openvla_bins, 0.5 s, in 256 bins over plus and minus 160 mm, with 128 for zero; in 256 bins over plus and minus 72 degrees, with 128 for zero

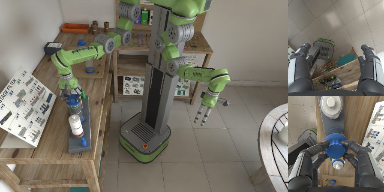R -403 12 1034, -7 73 68, -98 7 -18, 26, tips 19 -21 145, 18 20 145, -18 22 145, -18 -22 146. L 332 97 1025, -8 73 68, -52 55 -65, 126, tips 18 74 147, 18 -74 147, -18 -74 147, -18 74 147. Base. Camera 965, 8 -73 -68

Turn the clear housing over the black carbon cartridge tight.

128 128 129 121 201 196 22 128 128 128 128 128 128 128 128 128 128 128 128 128 128 128 128 128 128 255 128 128 128 128 128 128 128 128 128 128 128 128 128 128 128
